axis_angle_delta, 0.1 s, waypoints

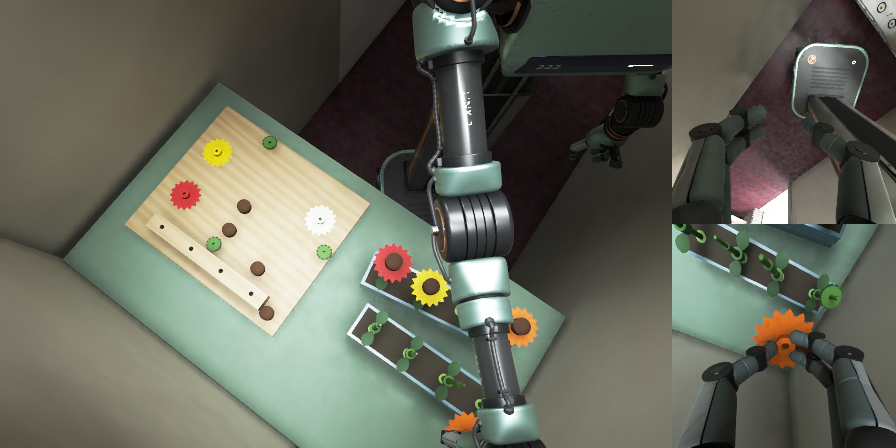R 674 -173 268, 0 1 -100, 15 99 1, 12, tips 0 -15 145, 12 14 146, -12 13 146. L 55 254 12, 0 3 -100, 1 -100 -3, 39, tips 0 29 145, 12 -28 147, -12 -28 147. Base. Camera 527 -403 1168, -25 1 -97, 2 100 1

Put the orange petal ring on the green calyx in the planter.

right position: -0.1 0.8 -0.1; rotation: 0.14 -0.33 -0.93 0.6; gripper: 0.0; thumb: 0.0 0.9 -0.3; index: 0.0 -0.7 -0.3; middle: 0.0 -0.7 -0.2
left position: 0.0 0.0 0.0; rotation: -0.23 -0.97 0.02 0.5; gripper: 4.0; thumb: 0.0 0.1 0.1; index: 0.0 0.0 0.0; middle: 0.0 0.0 0.0
base: 0.0 -0.1 0.0
